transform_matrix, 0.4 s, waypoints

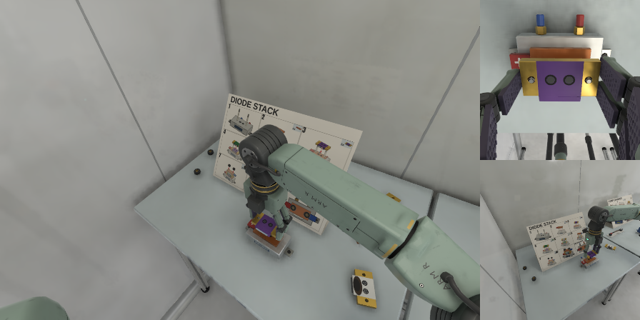R 530 270 92, 0 0 -100, 28 -96 0, 75. Base. Camera 332 11 612, 36 64 -67, 81 -57 -11
matrix: 0.960 0.280 -0.002 0.530 0.280 -0.960 -0.003 0.270 -0.003 0.002 -1.000 0.092; gripper: 0.075
base: 0.000 0.000 0.000

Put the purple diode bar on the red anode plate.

matrix: 0.960 0.280 -0.002 0.529 0.280 -0.960 -0.003 0.270 -0.003 0.002 -1.000 0.081; gripper: 0.068
